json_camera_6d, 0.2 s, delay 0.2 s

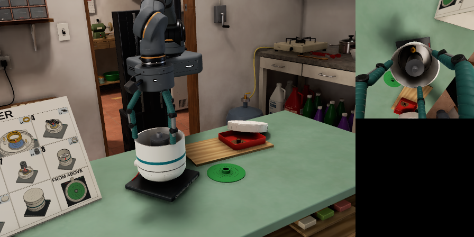R -50 47 930, 6 94 33, -100 8 -5, 120. Camera 499, -6 -94 -33
{"arm": {"position": [-0.050, 0.047, 0.930], "rotation": [0.068, 0.330, -0.942, -0.996, 0.078, -0.045], "gripper": 0.120}}

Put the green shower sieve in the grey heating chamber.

{"arm": {"position": [-0.051, 0.044, 0.929], "rotation": [0.702, 0.200, -0.684, -0.710, 0.273, -0.649], "gripper": 0.117}}
